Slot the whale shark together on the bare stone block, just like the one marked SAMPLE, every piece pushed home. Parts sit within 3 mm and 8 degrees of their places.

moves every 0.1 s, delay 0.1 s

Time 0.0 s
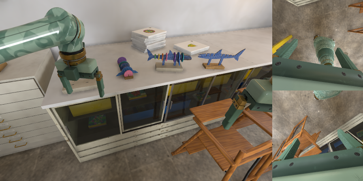C539 R572568293500600499401500514110e625505245 L457575335500600499599500485110e396532297 E508539

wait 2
B501500501
B503499501
R500500500 L500500500 B505499502
B506498503
B507498503
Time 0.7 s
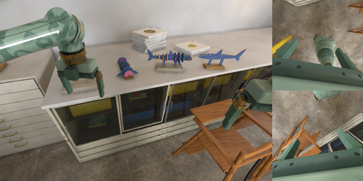C539 R572568293500600499401500514110e625505245 L457575335500600499599500485110e396532297 E508539

B509498504
B510497505
B511497505
B513497506
B515496506
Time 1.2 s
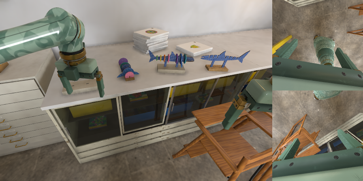C539 R573568293500600499401500514110e625505244 L457575335500600499599500485110e396532297 E508539

B516495507
B517495508
B518496508
B519495509
B520495509
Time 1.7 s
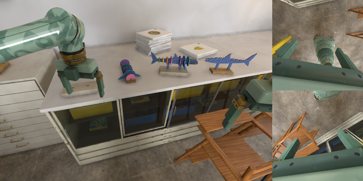C539 R572568293500600499401500514110e625505244 L457575335500600499599500485110e396532296 E508539

B522494510
B523494510
B524494511
B525494512
B525493512
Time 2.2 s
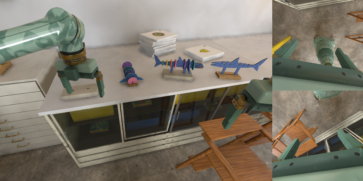C539 R572568293500600499401500514110e625505244 L457575335500600499599500485110e396532296 E508539

B527493512
B527493512
B528493512
B529492513
B530492514
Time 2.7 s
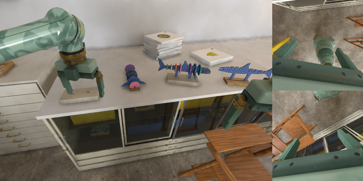C539 R573568293500600499401500514110e625505243 L457575335500600499599500485110e396532296 E508539

B530492514
B531492514
B531492514
B532492514
B532492514
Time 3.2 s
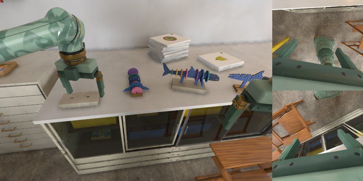C539 R573568293500600499401500514110e625505243 L457575335500600499599500485110e396532296 E508539

B532492515
B532492515
B532492515
B532491514
B532491514
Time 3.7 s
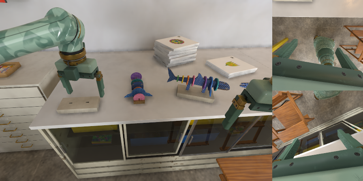C539 R573568293500600499401500514110e625505243 L457575335500600499599500485110e396532296 E508539

B532492515
B532492515
B532492514
B531492514
B531492514
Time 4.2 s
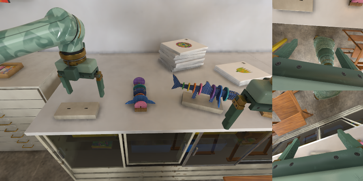C539 R573568293500600499401500514110e625505243 L457575335500600499599500485110e396532296 E508539

B531492514
B531492514
B530492514
B529492513
B528493513
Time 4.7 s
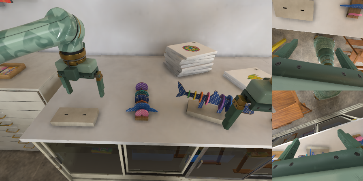C539 R573568293500600499401500514110e625505243 L457575335500600499599500485110e396532296 E508539

B527493512
B527493512
B526493512
B525494512
B524494511
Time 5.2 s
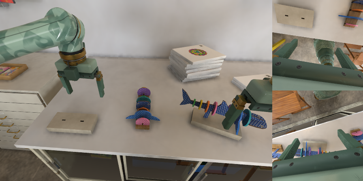C539 R573568293500600499401500514110e625505243 L457575335500600499599500485110e396532296 E508539

B523494510
B522494510
B521494510
B519495509
B518495508
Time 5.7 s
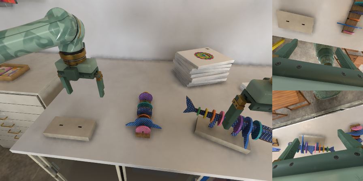C539 R573568293500600499401500514110e625505244 L457575335500600499599500485110e396532296 E508539

B517496507
B516496507
B515496507
B514496506
B512497505
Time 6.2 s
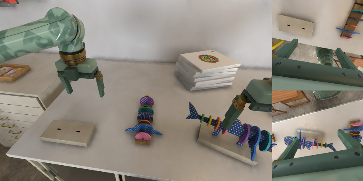C539 R573568293500600499401500514110e625505244 L457575335500600499599500485110e396532297 E508539

B510497505
B509498505
B508498504
B506498502
B504499502
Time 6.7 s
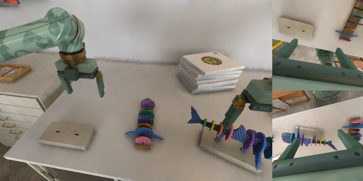C539 R573568293500600499401500514110e625505245 L457575335500600499599500485110e396532297 E508539

B503499501
hold
hold
hold
hold
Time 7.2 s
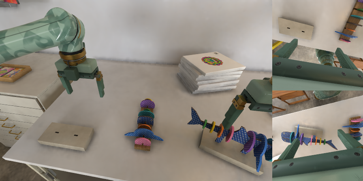C539 R573568293500600499401500514110e625505245 L457575335500600499599500485110e396532297 E508539

E498500
E482500
E452499
E418499
E392498
E381498
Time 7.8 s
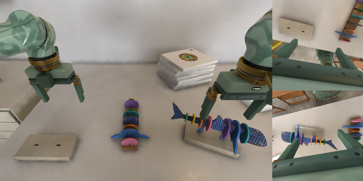C539 R557568306500600499400500494110e619505270 L436575323500600499600500506110e384532274 E497539

E390498
E417498
hold
hold
hold
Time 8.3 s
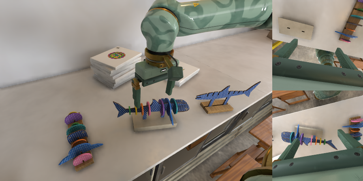C538 R514569323500600499414500449110e586505318 L398575283501600500586500550110e374533215 E470538

hold
hold
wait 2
R514502509501505500496
R529505519501511500488e526518494
R541509527501519499500e535531494
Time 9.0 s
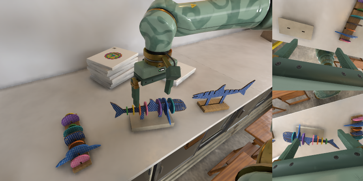C538 R517569325501600500412501452110e587506319 L398575281501600500586500552110e375533214 E469538

R546511531502526498480e536532491
R548513533503530498500e534532488
R548512533504530498473e530533487
R549513532503530498500e526533487
R549513532503530498492e521528487
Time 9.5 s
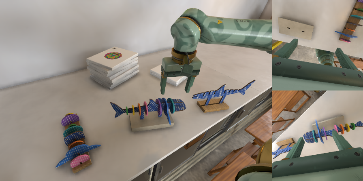C538 R539575341503600503400503496081e604522314 L398575281501600500586500551110e374533214 E469538

R549513533503531498500
R549512532504531497491
R548512532503530497500
R548512532503529498492
R548513532503530498500
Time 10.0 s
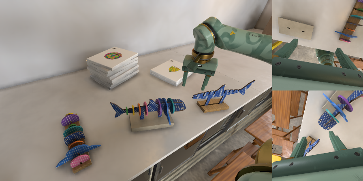C538 R564582358508600505413505548056e612534308 L398575281501600500586500551110e374533214 E469538

R548512531504530498492
R548512531504530498500
R548512532504530498491
R548512532504530498500
R548512532504529498495
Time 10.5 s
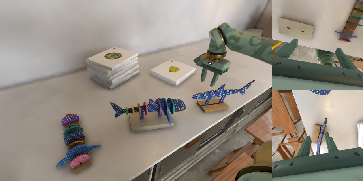C538 R588589375513599504449503586039e613536307 L398575281501600500586500551110e374533214 E469538

R549512528503526498500
R548512523503520498500
R542511516502512498500
R532509510
R518504505
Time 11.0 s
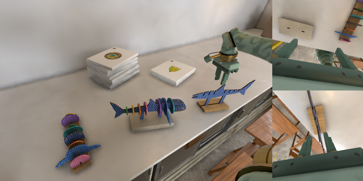C538 R611595387517599502482501598034e607535313 L397575281501600500586500551110e374533214 E469538

hold
R501499500
hold
R500501500501500500497
R500509499
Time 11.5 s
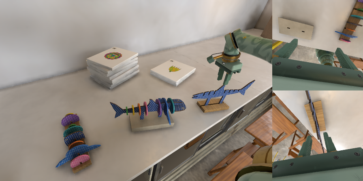C538 R614596388517598503482500598033e606535314 L398575281501600500586500552110e374533214 E469538

R501519498500500500493
R504529499
R505534500500499500496
R506532500
R504524501
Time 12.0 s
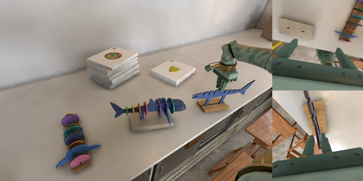C538 R615609387517598503481500598020e605538315 L398575281501600500586500551110e374533214 E469538

R502513500
R501505500
hold
hold
hold
R500500500500500500480
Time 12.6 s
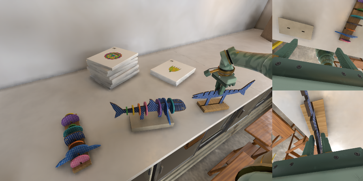C538 R616614388517598503481500598020e604541316 L398575281501600500586500552110e374533214 E469538

hold
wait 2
R500499500
R500498500
R500490499
R498477499
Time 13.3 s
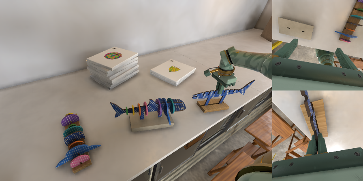C538 R616614388517598503481500598006e603541316 L398575281501600500586500551110e374533214 E469538

R492465501
R484457503
R477453505
R473452507e491480506 Le499500500
R472453507
